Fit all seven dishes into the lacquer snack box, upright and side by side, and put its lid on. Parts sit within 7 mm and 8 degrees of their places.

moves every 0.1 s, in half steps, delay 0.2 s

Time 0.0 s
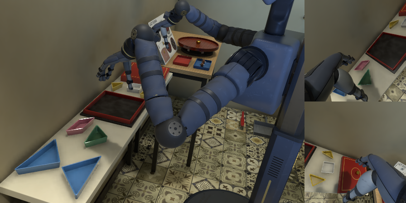C527 R516603614500600500419500558096t515488623i521606624m504606625r487607622l472604602e602588635 L478607493500600500581500442096t515512623i521394624m504394625r487393622l472396602e523613426

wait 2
Li501500500r500511501l500502501
Li502500500m501500500r500542494l502524507
Lm502500500r502564467l506554496
Li502500500r503552448l507562468
Lr502525456l504539454
Ll502512462
Lr500500495
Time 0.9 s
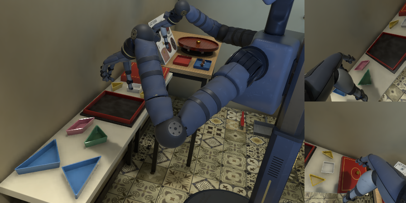C527 R516603614500600500419500558096t515488623i521606624m504606625r487607622l472604602e602588635 L478607493500600500581500442096t515512623i523395624m506394625r489457592l477449599e523613426

Lr500499495l501499494
Lr500500498l500500498
Ri501500500r500489501l500498501 Lr500500498
Ri502500500m501500500r500458494l502476507 Lr500500498
Rm502500500r502436467l506446496 Lr500500498
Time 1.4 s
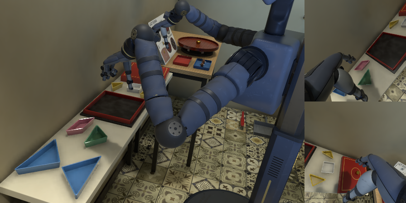C527 R516603614500600500419500558096t515488623i521606624m504606625r487607622l472604602e602588635 L478607493500600500581500442096t515512623i524395624m506394625r490460568l479461560e523613426

Rm502500500r503448447l507438468
Ri501500500r502475456l504461454
Rl502488462
Lr500499500
Rt500501500i500499500m500499500r500501495l501501494 Lt500499500i500501500m500501500
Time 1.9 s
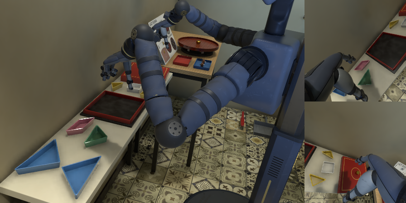C527 R516603614500600500419500558096t515488623i523606624m506606625r490539575l478538577e602588635 L478607493500600500581500442096t515512623i524395624m506394625r490460566l478461560e523613426

R514506503499502498500t500509501i500488501m500491500l500500498 L493506503498492496500t500491501i500512501m500509500e495486498
R534514509496504495500t500511501i500485501m500488500 L480516509493480490500t500489501i500515501m500512500e484460494
R555524518494504492500t500515501i500487500m500488500 L467526514490468482500t500485501i500513500m500512500e474446500
R570532522493506490500t500513500i500488500m500488500 L456536519489458479500t500488500i500511500m500512500e465456519
R577540523492508491500t500513500i500488500m500488500 L450548521490452476500t500487500i500512500m500512500e462474538
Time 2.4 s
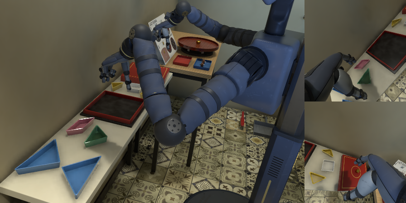C527 R520605615501600499420502559087t515495624i524595625m506599625r490540567l479539560e604589636 L476609493504600498585495448086t515505624i524405626m506401625r490460566l478461560e521609425

R577548523492506491500t500514500i500487500m500488500 L447558518493448473500t500486500i500513500m500512500e464490548
R577552522491506489500t500513500i500488500m500488500 L451558517495452474500t500487500i500512500m500512500e468496548
R576556520491508489500t500511500i500488500m500488500 L458554514497458477500t500489500i500512500m500512500e476498541
R569556518492506491500t500509500i500490500m500488500 L473538509498472486500t500491500i500510500m500512500
R559550516494504492500t500509500i500495500m500489500 L489516505t500491500i500505500m500511500
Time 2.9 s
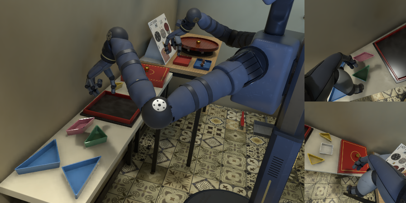C527 R540616621510599491424513563048t515516624i524576625m506580625r490540566l478539560e621595643 L464622498529596497595470489048t515485624i524424625m506420625r490460566l478461560e511602435

R540534511495504493500t500502500i500497500m500495500 L498504501500498500500t500497500i500503500m500505500
R517514504t500503500m500497500 Lt500497500m500503500
Rt500502499i500497499m500498499 Lt500498499i500502499m500502499
Rt501510498i499494499m500495498r500500497l501500498 L499500498t501490498i499506499m500506498r500500498l501500498
Rt500503500i500498500m500498500r500500499l501500500 Lt500497500i500502500m500502500r500500499l501500500
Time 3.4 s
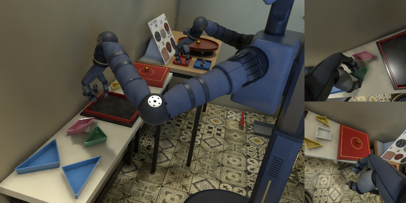C527 R553627624515598486428521566027t515525624i524566625m506567625r490540566l478539560e635600645 L460627500536593501593464501027t515475624i524433625m506433625r490460566l478461560e509603439

Rt501507498i500497499m500497499r500500498l500500498 Lt500493498i499504499m500503499r500500498l500500498
Rt499496501i501504501m500502501r500500501l500500501 Lt499504501i500497501m501497501r500500501l500500501
hold
L500498500
Ri500501500
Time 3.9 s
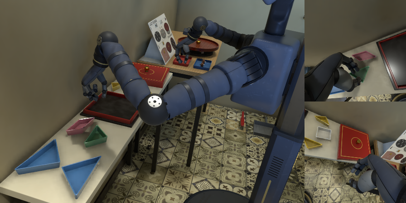C527 R553627624515598486428521566016t516532623i523562624m506563624r490540565l479539558e634600645 L460627499536593501593464501015t515468623i523438624m506437624r490460565l479461558e510603439

hold
hold
B501500501
B504500509
B510500522
L499502498 B517501537
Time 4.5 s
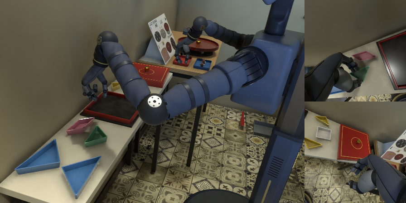C527 R553627624515598486428521566023t515528624i524566625m506565625r490540566l479539559e634600645 L460626499536593501593464501023t515472624i523434626m507434625r490460566l479461560e509603439

R493500498 L497504497 B523501549
B527501559
B531502566
L501500498500498500500 B533502573
R500500498502498500500 B534502574
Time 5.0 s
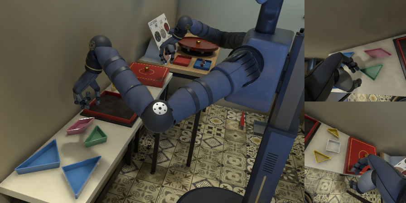C527 R528627617517598488419521554023t515528624i524566625m506565625r490540566l479539559e606600649 L455626480535593506592464515023t515472624i523434626m507434625r490460566l479461560e513603427

B534502572
R500500498500500500500 B532502568
B528502561
B523501550
B518501537
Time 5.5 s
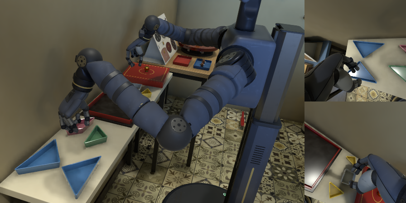C527 R487627595520598494407521530023t515528624i524566625m506565625r490540566l479539559e553600647 L453627443532593515585464540023t515472624i523434626m507434625r490460566l479461560e524603408

R504498504 L502498502 B511501524
L500498504
R505498505 L501496506500502500500
L503496505
hold
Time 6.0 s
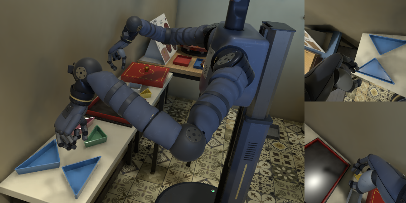C527 R470627581521598496404521518023t515528624i524566625m506565625r490540566l479539559e530600641 L456627426530593519579464550023t515472624i523434626m507434625r490460566l479461560e530603400

hold
hold
R500500500
hold
hold
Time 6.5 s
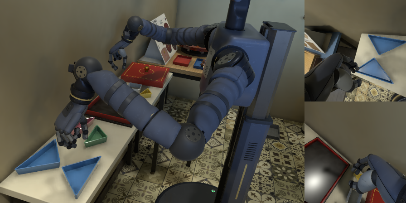C527 R471627582521598496404521519023t515528624i524566625m506565625r490540566l479539559e531600641 L456627427531593519579464549023t515472624i523434626m507434625r490460566l479461560e529603400

hold
B500500500 E498500
E481500
E453501
E425501
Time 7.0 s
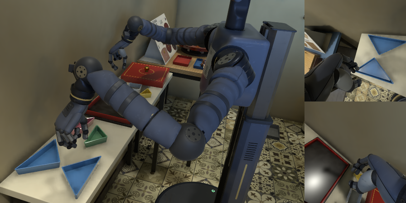C527 R471627582521598496404521519023t515528624i524566625m506565625r490540566l479539559e531600641 L456626427531593519579464549023t515472624i523434626m507434625r490460566l479461560e530603400

E413502
E423501
E450501
hold
hold
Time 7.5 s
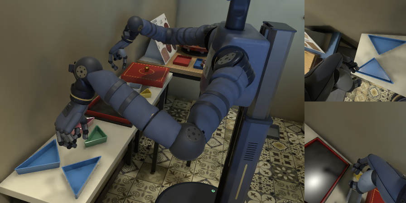C527 R471627582521598496404521519023t515528624i524566625m506565625r490540566l479539559e531600641 L456626427531593519579464549023t515472624i523434626m507434625r490460566l479461560e530603400

hold
hold
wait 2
R504502528 L492518500
R509506558 L482538501
R513512584 L476556503
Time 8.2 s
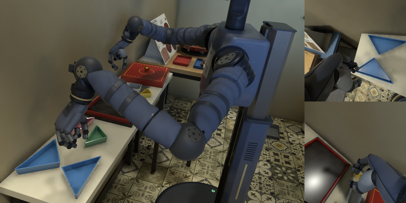C527 R471627582521598496404521519023t515528624i524566625m506565625r490540566l479539559e531600641 L456626427531593519579464549023t515472624i523434626m507434625r490460566l479461560e530603400

R513520596 L471564502
R514528602 L471572501
R514534600 L472576498
R512536588 L477570499
R511534572 L482558501
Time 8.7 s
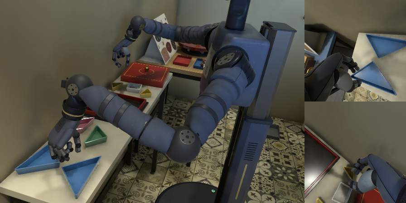C527 R474631604521598496404521519023t515528624i524566625m506565625r490540566l479539559e548597652 L449642428531593519579463549023t515472624i523434626m507434625r490460566l479461560e528608404

R506522542 L490532501
L498510501
hold
hold
hold
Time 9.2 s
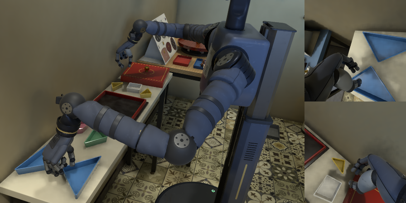C527 R476638619521598496404521519023t515528624i524566625m506565625r490540566l479539559e559595657 L445654428531593519579464549023t515472624i523434626m507434625r490460566l479461560e527612407

R501500502
L500512500t500495500i500506500m500505500
L499534498
L499546498t500495500i500506499m500505500
L500542500t500496500i500507499m500505500
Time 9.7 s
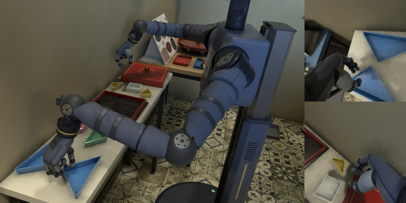C527 R476638619521598496404521519023t515528624i524566625m506565625r490540566l479539559e559595657 L445656428531593519579464549019t515470624i523437626m507436625r490460566l479461560e527613407

L500530500t500496500m500505500
L500516500t500496500i500504500m500505500
L500508500t500496500i500504500m500505500
Lt500496500i500499500m500505500
Lt500499500i501500500m500503500
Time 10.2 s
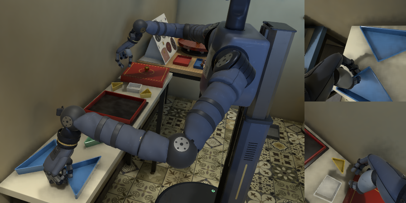C527 R476638619521598496404521519023t515528624i524566625m506565625r490540566l479539559e559595657 L445664427531593519579464549004t515464624i524445625m507444625r490460566l479461560e528616408

Lt501493498i499502499m499502499r500500499l500500499
Lt502487495i499506498m499505497r500500497l500500497
L500490500t502483493i498508497m499507495l501500497
L500474500501500498500r500500497
L502452506503500495500t502484494i498508497m499508496r500500497l501499498
L505434515504500493500l501499498
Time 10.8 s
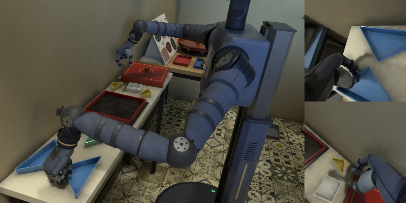C527 R476638619521598496404521519023t515528624i524566625m506565625r490540566l479539559e559595657 L445663427531593519579464549000t515461624i524446625m506446625r490460564l479461557e528616408

L510438539r500500497l500500498
L520458573501500498500r500500497l500500498e486496508
L530480598501502498500e486508517
L532492605t501483494r500499497l500499498e484516524
L532498605
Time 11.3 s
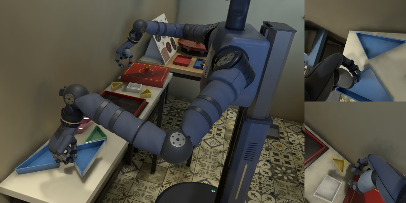C527 R476638619521598496404521519023t515528624i524566625m506565625r490540566l479539559e559595657 L449650439534592521578460548000t515462624i523447625m506447625r490460560l479460554e524613409

L530500606501502498500
L530500606r500499499l500499499
L530498606500502500500e471502534
L532498605500502500500e464478526
R502500499 L531498603r499499499l500499499e458470527
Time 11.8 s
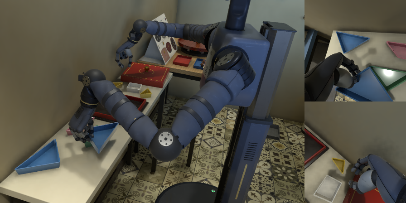C527 R476638619521598496404521519023t515528624i524566625m506565625r490540566l479539559e559595657 L457650468535591521579459547000t515462624i523447625m506446625r490459557l478459552e519619418

L531498603501502498500e457472536
L530498604e456476547
L530498606502502499500e453470552
L532500605e455472558
L531498603e457472565
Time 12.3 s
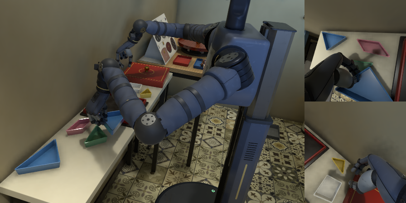C527 R476638619521598496404521519023t515528624i524566625m506565625r490540566l479539559e559595657 L465650496535591520579459545000t515462624i523447625m506446625r490458556l478458551e508612427

L531498603502502499500e460470573
L530498604e464474580
L530498606500502500500e472486588
L530498599e476480587
L527498588500502500500e482474577
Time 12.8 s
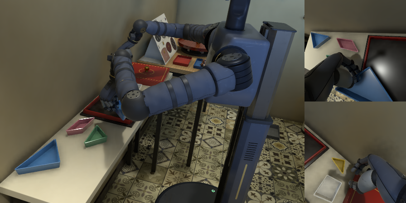C527 R476638619521598496404521519023t515528624i524566625m506565625r490540566l479539559e559595657 L473650525535591520580460544000t515462624i523447625m506446625r490458556l478458551e496605446

L518498559e489480553
L508498527e496488520
hold
hold
L501498498501500498500
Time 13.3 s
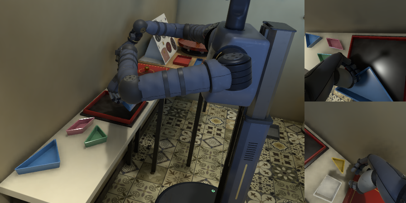C527 R476638619521598496404521519023t515528624i524566625m506565625r490540566l479539559e559595657 L478650541535592519581460544000t515462624i523447625m506446625r490458556l478458551e492600463

hold
hold
L500514500504500501500
L501530498508500500500
L501536498
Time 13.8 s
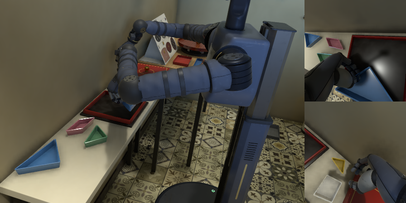C527 R476638619521598496404521519023t515528624i524566625m506565625r490540566l479539559e559595657 L478650541536591520580459543000t515462624i523447625m506446625r490458556l478458551e492600463

L499532498
L500530500t500484494r500499500
L500528500
L500522500
L502514499
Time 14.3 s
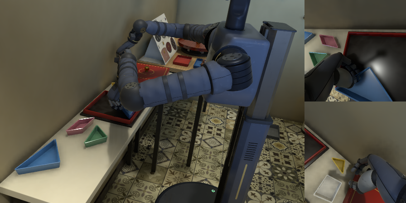C527 R476638619521598496404521519023t515528624i524566625m506565625r490540566l479539559e559595657 L478659541536591522580458542000t514462624i523447625m506446625r490457556l478458551e494605461

L500506500
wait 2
Lt500487496i499505499m500505498
L500498500t500496498i500502499m500502499
L500496500t500501500i500499500m500499500
L500494500t500502500i500498500m500498500
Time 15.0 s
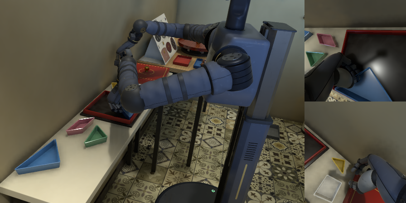C527 R476638619521598496404521519023t515528624i524566625m506565625r490540566l479539559e559595657 L478662541536590523580458542000t514462624i523447625m506446625r490457556l478458551e495607461

L502480499t500503500i500496500m500496500
R498498494 L501462496500504500500t500504500i500496500m500496500
R496500472 L504446484501516502500t500508500i500491500m500490500r500502503l501502503e491466478
R491502444 L507440467500530500500t501506500i500492500m500492500r500501503l501503504
R486502419 L510452443500550500500r500502507l500502504
